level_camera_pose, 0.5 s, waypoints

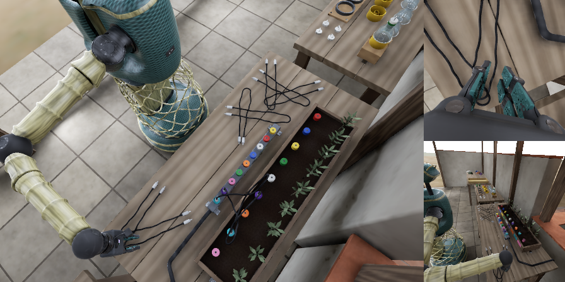R -363 1041 44, 24 97 5, 17 0 -98, 26. Camera 1100, -5 91 41, 100 5 0
R409760261524597505517500402026

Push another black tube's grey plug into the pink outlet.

R409761261524597505517500402020
